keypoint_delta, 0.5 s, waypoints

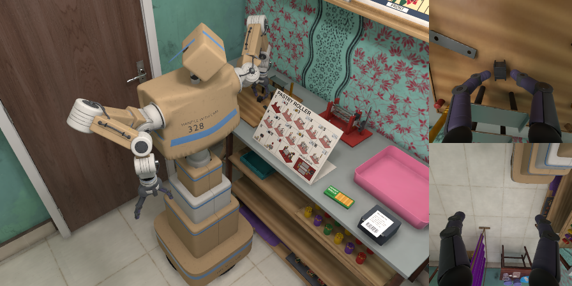R -246 1116 818, 0 100 0, 80 0 60, 126, tips 0 -74 146, 0 74 147. L 255 1296 1753, 0 100 0, -81 0 58, 35, tips 0 26 146, 0 -26 147. Base. Camera 1345, -1 69 72, 100 2 0

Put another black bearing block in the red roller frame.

L499506499497500504505500499t500500500i500500500 B500500500
